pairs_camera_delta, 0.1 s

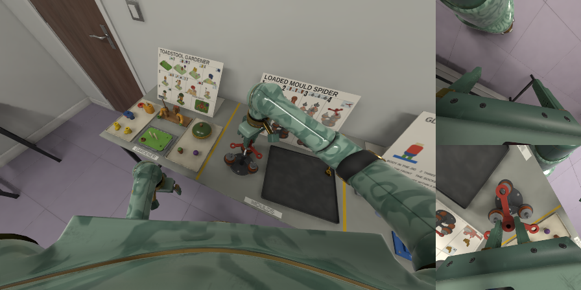R 122 -11 564, -1 55 84, -80 50 -34, 25. L -231 208 649, 0 55 83, -100 -4 3, 110. Base. Camera 660, 0 -55 -83

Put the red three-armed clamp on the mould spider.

R: position x=-4 y=+7 z=+11 rotation rx=+0.3 ry=-0.4 rz=+0.0 grip=-25 | L: position x=+0 y=+0 z=+0
